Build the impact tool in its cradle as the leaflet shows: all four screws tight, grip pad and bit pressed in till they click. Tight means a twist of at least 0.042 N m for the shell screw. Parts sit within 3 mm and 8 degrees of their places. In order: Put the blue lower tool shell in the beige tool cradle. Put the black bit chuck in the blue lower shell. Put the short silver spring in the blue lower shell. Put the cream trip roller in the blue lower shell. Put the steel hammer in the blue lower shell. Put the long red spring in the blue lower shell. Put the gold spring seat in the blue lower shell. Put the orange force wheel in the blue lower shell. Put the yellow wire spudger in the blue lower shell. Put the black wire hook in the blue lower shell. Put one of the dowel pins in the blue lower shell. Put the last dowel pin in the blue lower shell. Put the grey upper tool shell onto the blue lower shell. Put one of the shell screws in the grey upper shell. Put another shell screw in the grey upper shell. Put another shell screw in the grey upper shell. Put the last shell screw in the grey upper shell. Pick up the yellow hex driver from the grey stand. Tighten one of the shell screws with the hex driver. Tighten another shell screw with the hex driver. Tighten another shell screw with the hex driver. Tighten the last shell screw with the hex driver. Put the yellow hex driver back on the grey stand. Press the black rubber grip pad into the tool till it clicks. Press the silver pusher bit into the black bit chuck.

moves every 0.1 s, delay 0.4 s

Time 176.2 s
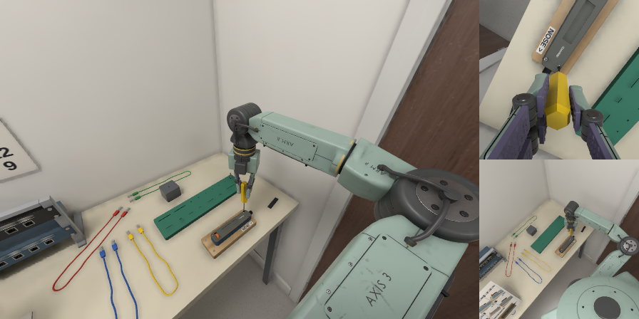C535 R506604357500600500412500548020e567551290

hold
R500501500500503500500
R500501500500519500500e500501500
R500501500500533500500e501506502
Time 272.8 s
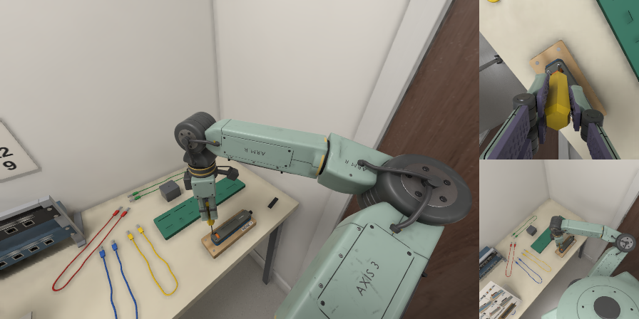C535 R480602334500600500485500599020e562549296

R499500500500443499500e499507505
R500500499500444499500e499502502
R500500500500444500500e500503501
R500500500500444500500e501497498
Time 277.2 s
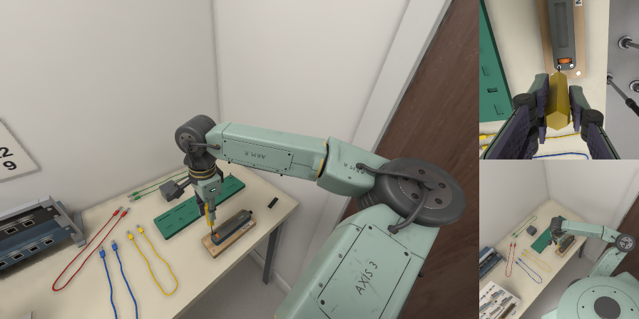C535 R480604334500600501550500413020e562550296

R500501501500556500500e500499500
R500501500500555500500e500497499
R500501500500556500500e501503501
R500501500500555500500e500501501
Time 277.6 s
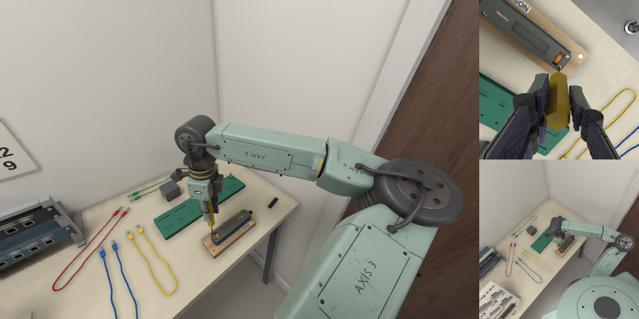C535 R480604334500600501460501408020e562551297

R500501501500555500500e500502501
R500501501500555500500e499497499
R500501500500555500500e499499500
R500501500500555500500e501502501
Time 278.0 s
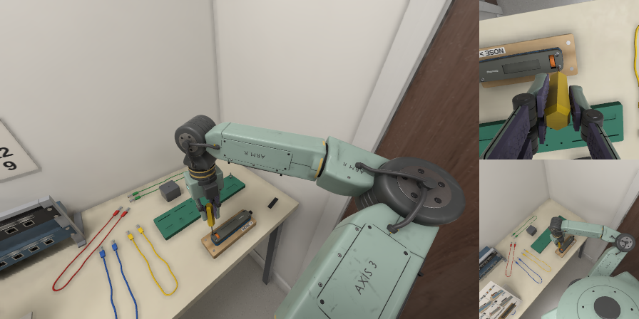C535 R480604334500600500410500456020e562551297

R500501500500557500500e500500500
R500501500500555500500e500504502
R500501500500556500500e500498498
R500501500500553500500
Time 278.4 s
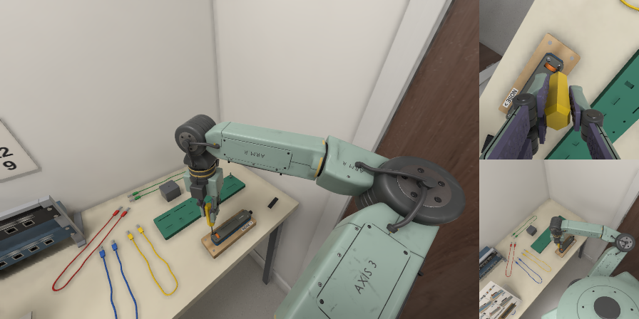C535 R480604334500600500406500534020e562550296

R500501500500534500500
hold
hold
hold
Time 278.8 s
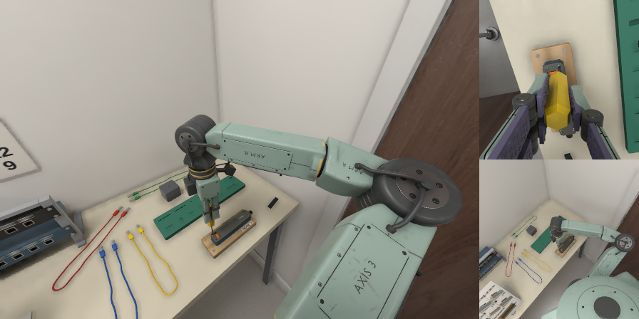C535 R480604334500600500460500592020e562550296

R500497500
R500494500500497500500
R500494500500495500500
R500497500500490500500
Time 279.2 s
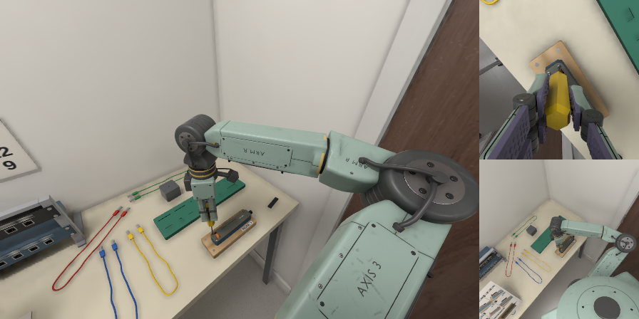C535 R480604334500600500490500599020e561546294

R500499500500473500500
R500500500500455500500e503525513
R499500501500446500500
R499501500500443500500
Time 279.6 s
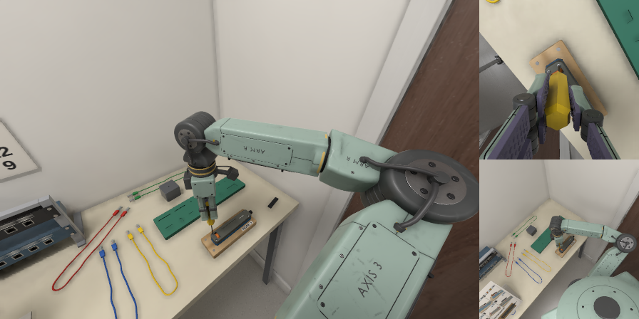C535 R480602334500600500486500599020e561546294

R500501500500444500500e499515508
R500500500500443500500e500508504
R500500500500444499500e499497500
R499500500500443500500e500502501
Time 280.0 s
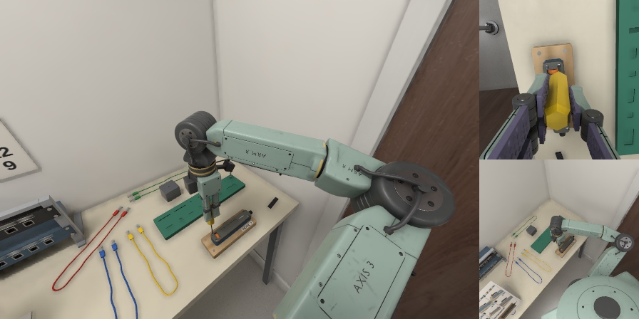C535 R480602334500600500435500576020e562555299

R500500499500444500500e501500499
R500500500500443500500e501501500
R500500500500444500500e500497499
R500500500500443500500e500503501
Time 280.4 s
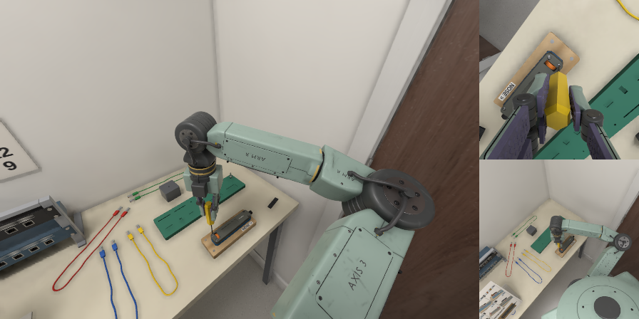C535 R480603334501600500400501494020e562559301

R500500499500443500500e500501500
R500500499500444500500e500497498
R500500500500443500500e500498499
R501500500500444500500e500501500
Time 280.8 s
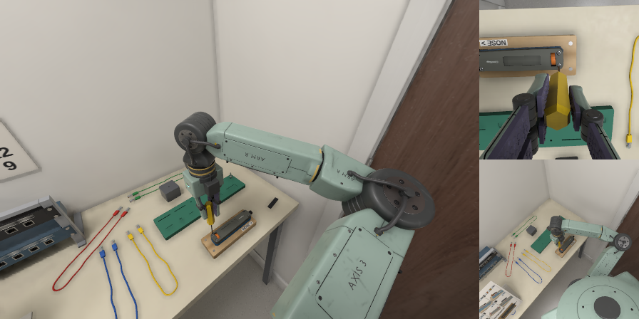C535 R480603334500600500429500429020e562559301

R501500500500444500500e500503501
R500500500500444500500e500498499
R500500500500443500500e500498499
R500500500500443499500e500496499
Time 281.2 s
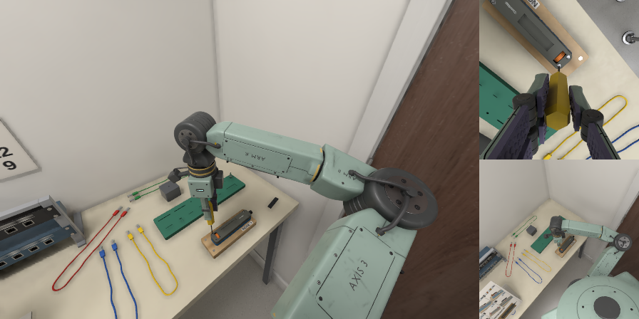C535 R480602334500600500505500400020e562559300

R500501500500444500500e500502501
R500501500500442500500e499501501
R500500500500442500500e500499499
R501500500500443500500e501500499
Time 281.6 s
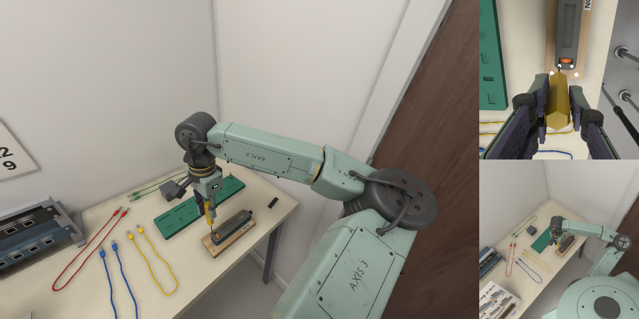C535 R480603334500600500577500436020e563559300

R500500500500444500500
R500500501500448500500
R500500501500467499500
R500500500500486499500
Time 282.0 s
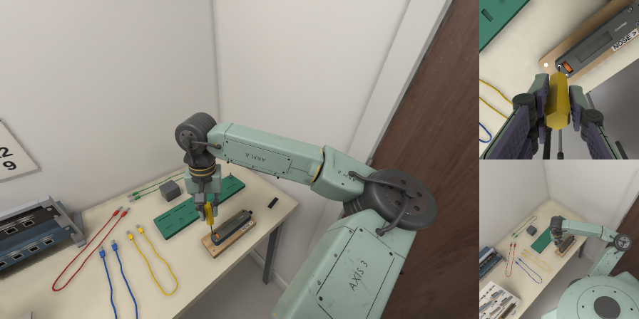C535 R480603333500600500599500514020e562559300

hold
hold
R500501500500503500500
R500502500500506500500
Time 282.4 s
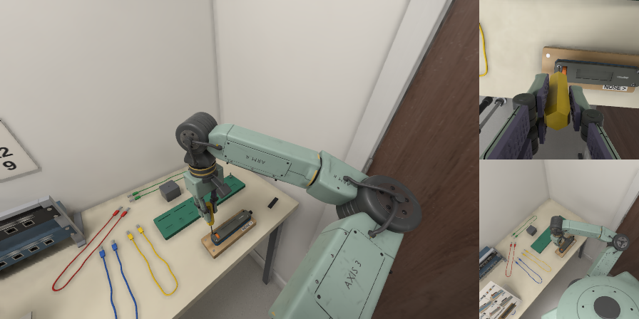C535 R480603334500600500567500574020e562565303

R500504499500511501500
R500504499500519501500e503492494
R500503500500533500500
R500501500500546500500
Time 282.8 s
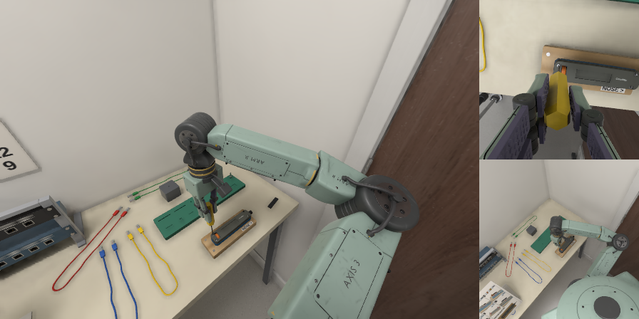C535 R480603334501600500567500574020e562565303

R500501500500553500500
R500501500500555500500
R500501500500554500500
R500501500500555500500e499488494
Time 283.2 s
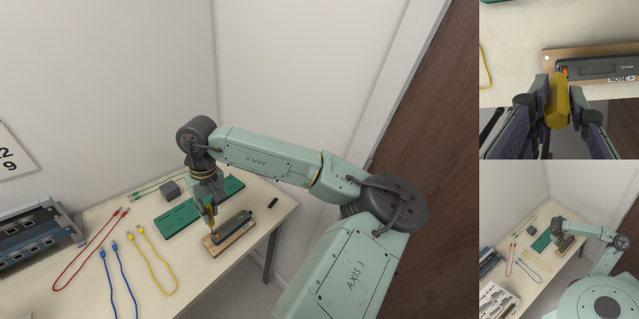C535 R480605333500600500585500552020e563561301

R500501500500555500500e499494497
R500501500500555500500e500500500
R500501500500554500500e500504502
R500501500500554500500e500501501
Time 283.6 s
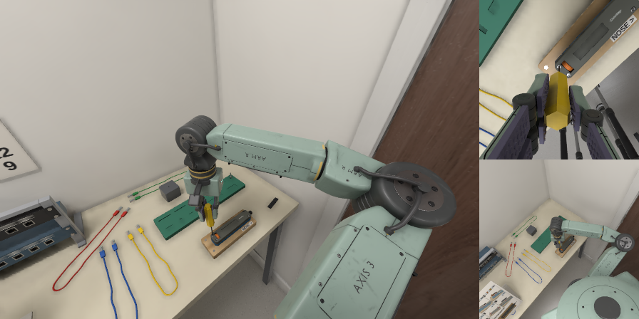C535 R480604333500600500597500477020e562552297

R500501500500553500500e500500500
R500501500500555500500e500498499
R500501500500554500500e500503502
R500501500499554500500e500498499
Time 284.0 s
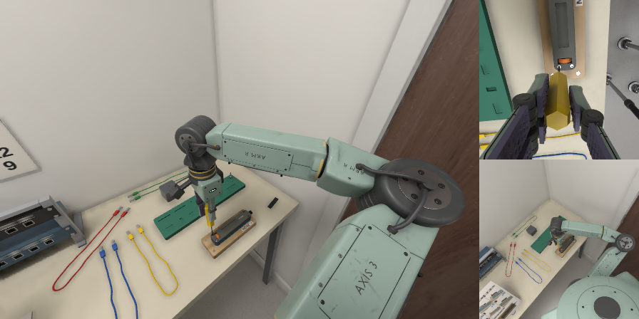C535 R480604333500600500551500414020e562551296

R500501500500554500500e500500500
R500501500500554500500e500500500
R500501500500554500500e500502502
R500501501499556500500e500504503
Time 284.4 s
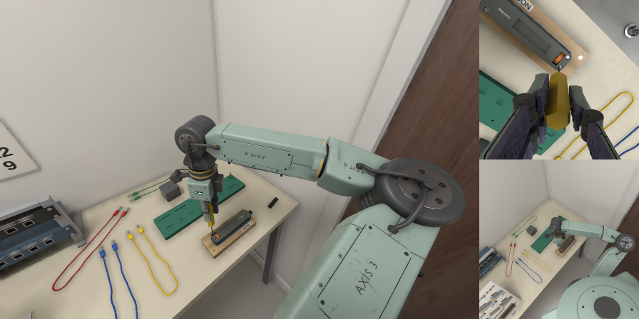C535 R480604333500600501476501403020e562551296

R500501500500555500500e500501501
R500501500500555500500e500500500
R500501500500554500500e500498499
R500501501500550500500e501505502
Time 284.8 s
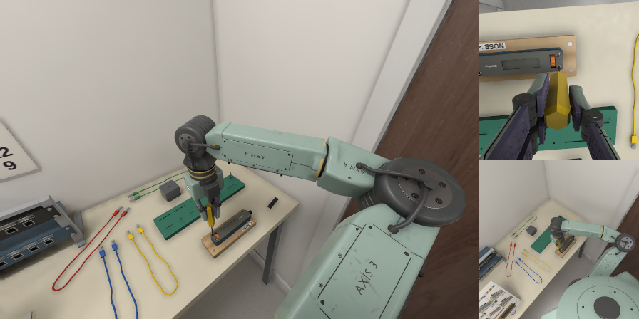C535 R480604333500600500414500449020e562551296

R500501500500532500500e501509504
R500501500500513500500
hold
hold
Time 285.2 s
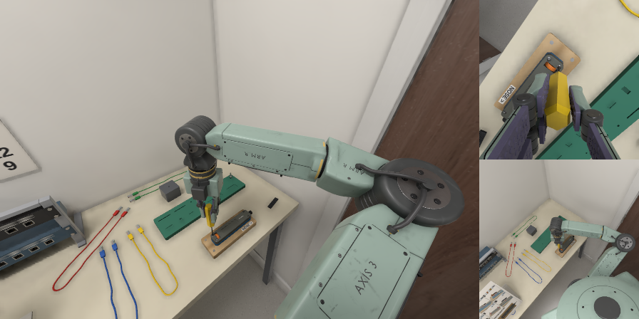C535 R480604333500600500403500526020e562551296

R500501500500519500500
R500501500500535500500e499490495
R500501500500528500500
hold
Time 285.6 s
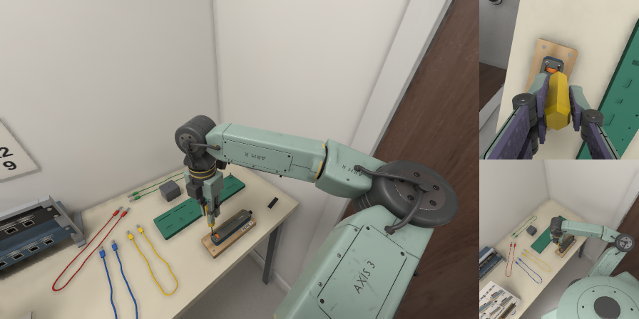C535 R480604334500600500415500553020e562553297

hold
hold
R500501500500519500500e501507504
R500501500500536500500e501504502
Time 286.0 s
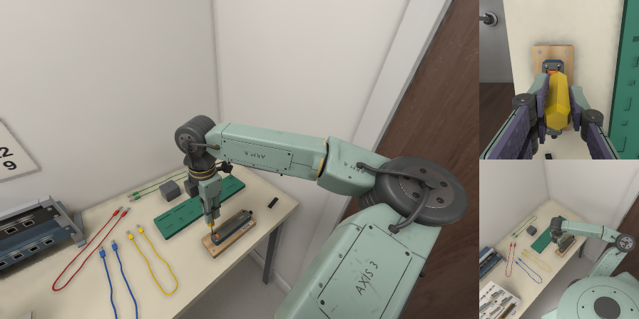C535 R480604333500600501437500577020e562550296

R500501500500528500500
hold
R500501500500502500500
hold
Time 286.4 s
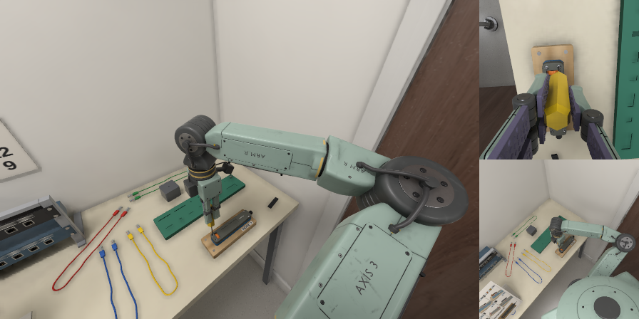C535 R480604334500600501446500584020e562551296

hold
R500501500500487500500
R500500500500475500500
R500496500500475500500
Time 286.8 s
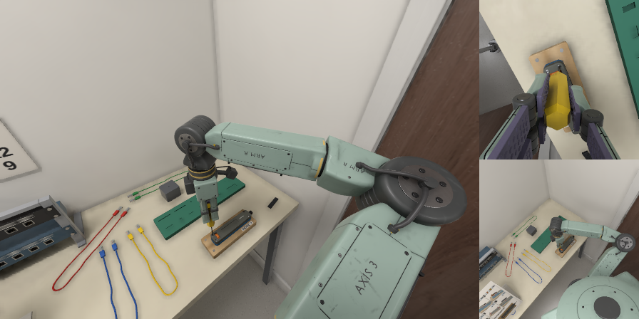C535 R480604333500600500468500595020e562550296

R500493500500484500500
R499493500500492500500
hold
hold
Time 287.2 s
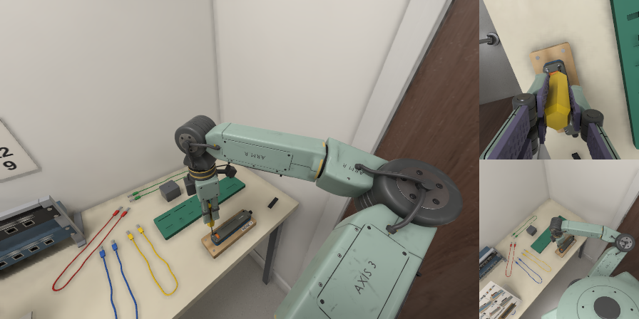C535 R480604333500600500453500588020e562552297

hold
R500486501500499500500
R498474503500496500500e494494503
R488474512500481500500
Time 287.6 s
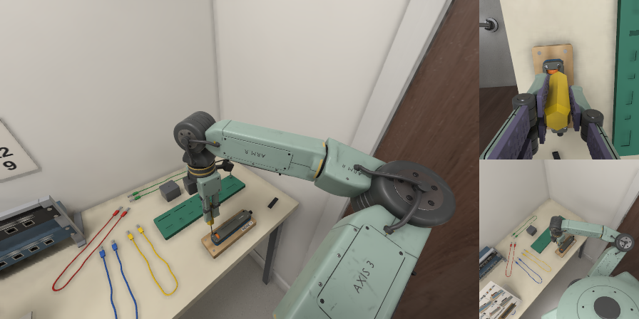C535 R480602333500600500440500580020e562553298

R477483523499466500500
R471493530499458500500
R469499531500455500500
R469501530501455500500e468500525
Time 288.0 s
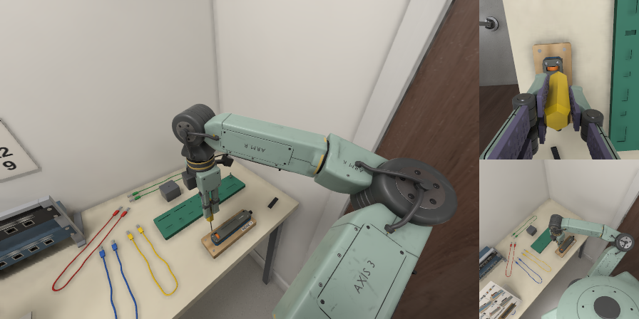C535 R479595335500600501436500577020e559552300

R468501531502454500500e466498523
R468500532502453501500
R469501532501453501500e466503520
R470501532501454500500e464496516
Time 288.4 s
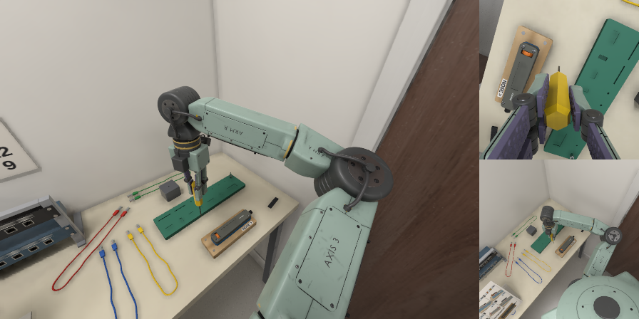C535 R469592345500600499406500535020e549555311

R470500531501455500500e464499515
R469500531501454501500
R469501532501454501500
R470501531501455500500
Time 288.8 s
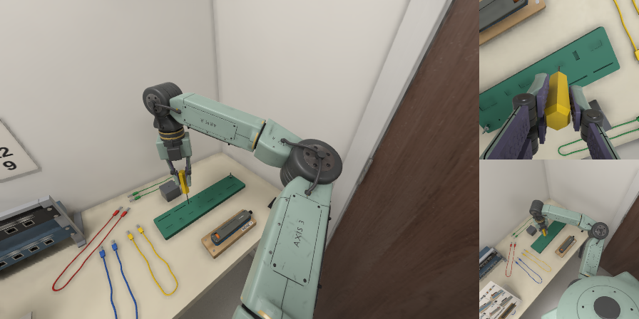C535 R456593358500600499405500468020e535555321

R469501531501455500500
R469501532501454501500
R471502530501456501500
R478507523502467501500
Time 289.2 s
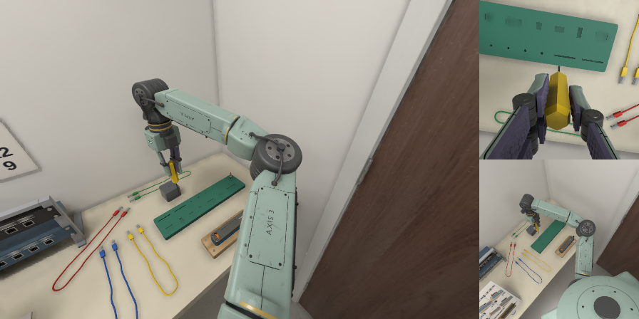C535 R443593371500600499445499417020e518557328

R486512514502479500500
R494510508502490500500
R498504503
hold
